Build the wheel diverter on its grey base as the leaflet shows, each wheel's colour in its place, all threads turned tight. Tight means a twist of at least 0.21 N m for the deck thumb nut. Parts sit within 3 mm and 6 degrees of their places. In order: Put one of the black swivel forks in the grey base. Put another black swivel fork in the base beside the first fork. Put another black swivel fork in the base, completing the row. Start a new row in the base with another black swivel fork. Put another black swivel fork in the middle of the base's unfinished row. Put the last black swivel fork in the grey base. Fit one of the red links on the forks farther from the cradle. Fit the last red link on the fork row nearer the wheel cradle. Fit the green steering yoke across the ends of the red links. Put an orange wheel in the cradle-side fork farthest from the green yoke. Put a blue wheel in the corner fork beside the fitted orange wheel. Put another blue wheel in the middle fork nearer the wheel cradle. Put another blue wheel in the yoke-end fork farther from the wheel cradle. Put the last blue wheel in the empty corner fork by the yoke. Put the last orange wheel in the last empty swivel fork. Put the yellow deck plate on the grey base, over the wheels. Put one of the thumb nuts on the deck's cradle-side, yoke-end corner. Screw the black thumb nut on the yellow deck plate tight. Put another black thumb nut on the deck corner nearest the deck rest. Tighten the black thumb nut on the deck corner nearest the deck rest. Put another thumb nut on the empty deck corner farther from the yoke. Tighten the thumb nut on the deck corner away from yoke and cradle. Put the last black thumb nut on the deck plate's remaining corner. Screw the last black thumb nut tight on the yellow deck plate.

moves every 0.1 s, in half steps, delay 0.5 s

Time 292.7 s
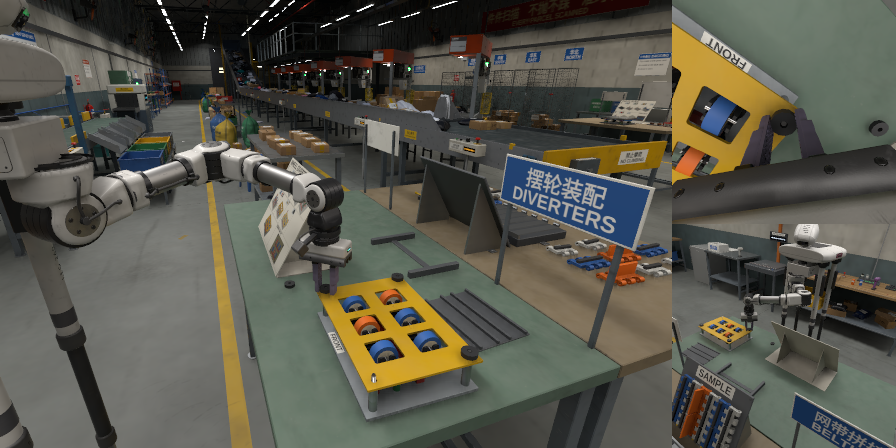C522 R490616436500600499418500558027e417551489

R498502498498574500500
R498502498498532500500
hold
R500500498
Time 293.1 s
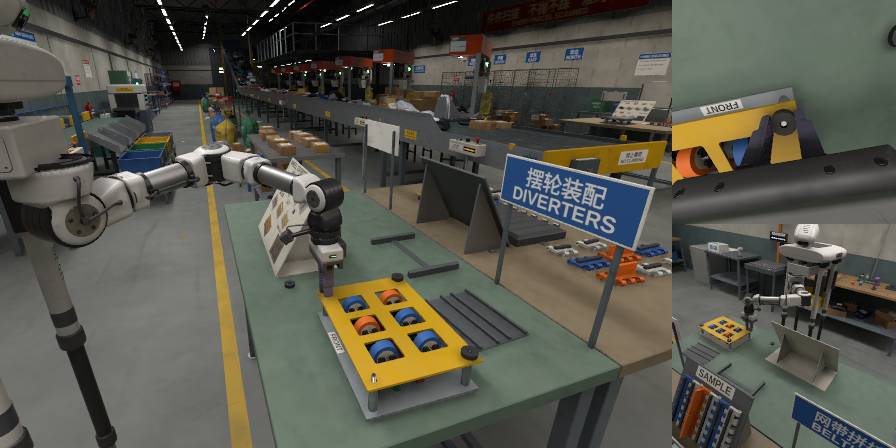C522 R490616436500600500489500599027e417552489

hold
R500500500500490500500
R500500502500452500500e500502500
R500500502500410500500
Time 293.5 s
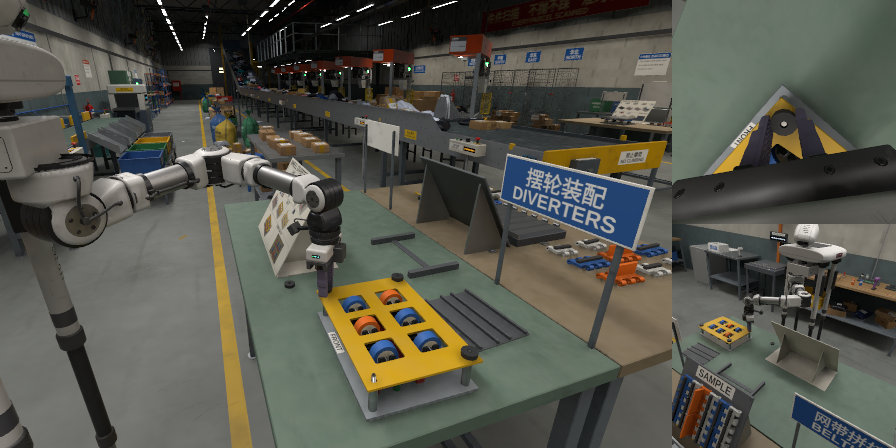C522 R490616436500600499533501594038e417553490

R500500500500384500500
R500500500500380502500
R500500500500378502500
R500500500500378500500
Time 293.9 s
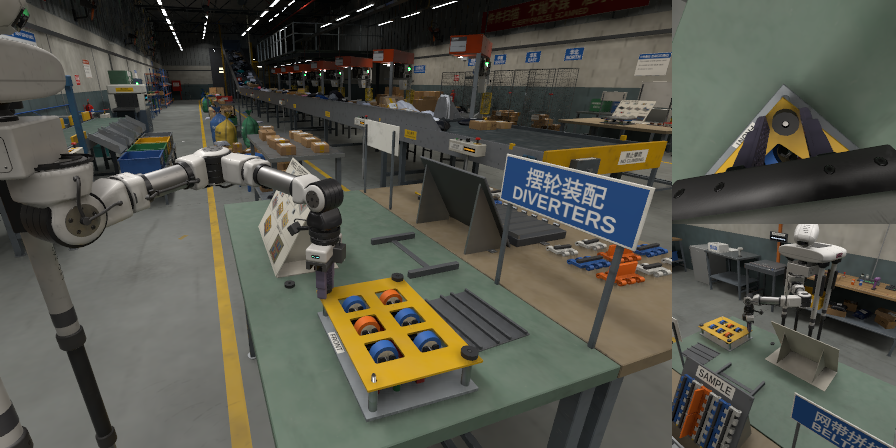C522 R490616436500600499528501596038e417553490

R500500500500378500500
R500500500500380500500
R500500500500380500500
R500500500500378500500
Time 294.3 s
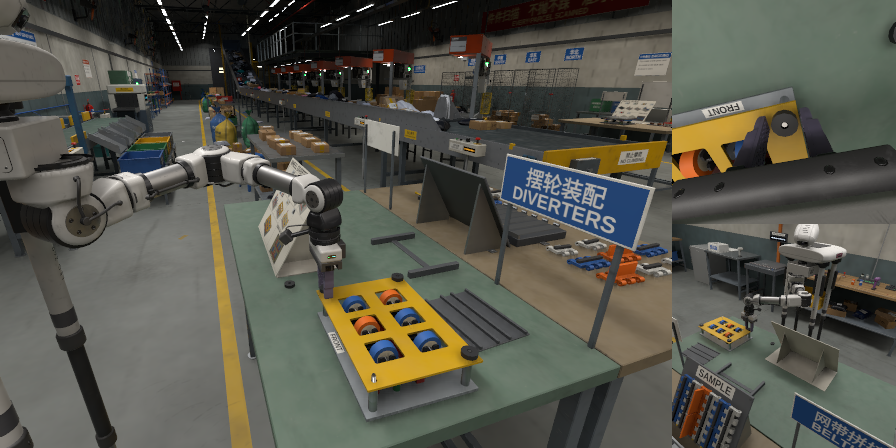C522 R490616436500600499452501588038e417552489

R500500500500378500500
R500498500500378500500
R500500500500380500500
R500500500500380500500
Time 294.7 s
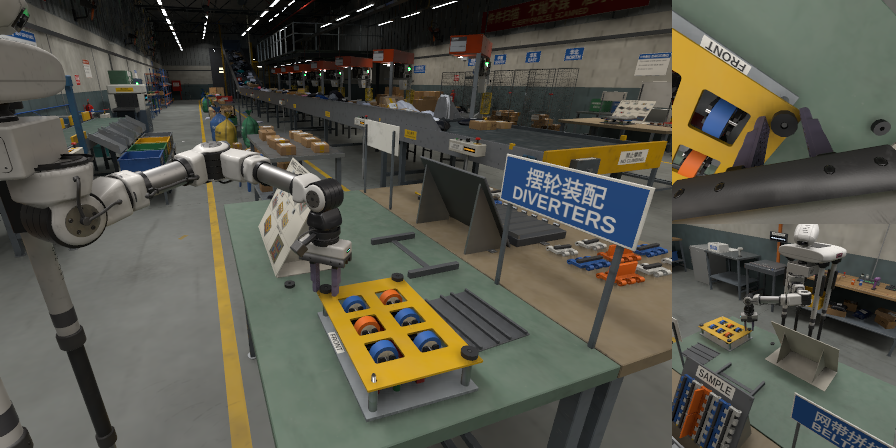C522 R490616436500600499402500522038e417549489

R500500500500378500500
R500500500500378500500e500490498
R500500500500380500500
R500500500500380500500
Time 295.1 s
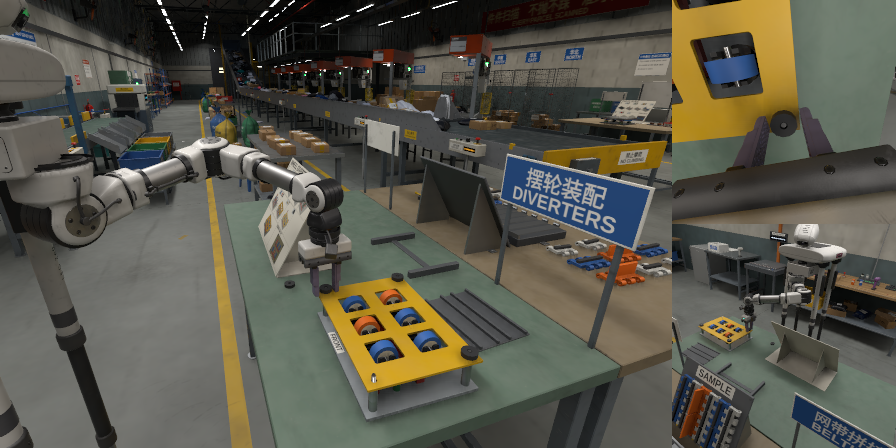C522 R490616436500600499426500433038e417546489

R500500500500378500500
R500500500500378500500
R500500500500378500500
R500498500500380502500
